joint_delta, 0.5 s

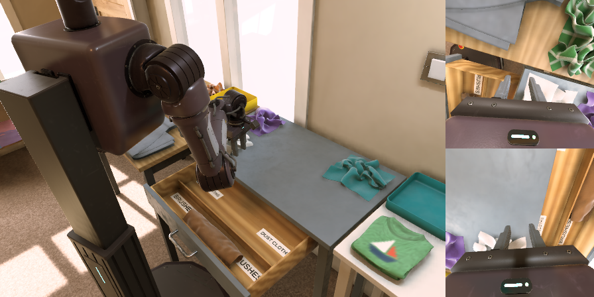R joints 5 8 -31 97 54 -101 -105, 434 -143 875, 1 -1 -100, -99 14 -1, 39. L joints 3 -5 -5 95 -33 -99 -60, 454 125 875, 2 -1 -100, 99 -14 2, 39. Torso joints 847. Base. Camera -401 -667 1613, 65 47 -59, 52 -85 -10

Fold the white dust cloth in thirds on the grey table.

R549432412411542552660495 L579509452390473557460495
